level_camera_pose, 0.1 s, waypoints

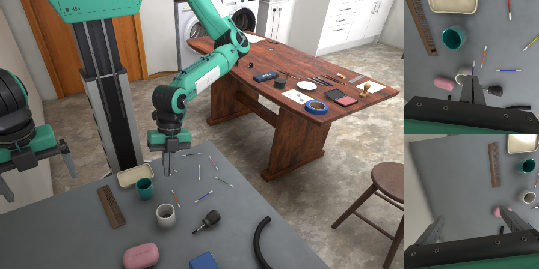R -339 408 373, 0 100 0, 84 0 54, 110. L -100 528 527, -7 95 -31, 93 17 32, 1. Camera 650, 0 60 80, 100 1 0
R415602343500600500584500554110 L475632382493595469593517532001

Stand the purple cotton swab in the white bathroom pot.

L474631372498586448599511513000
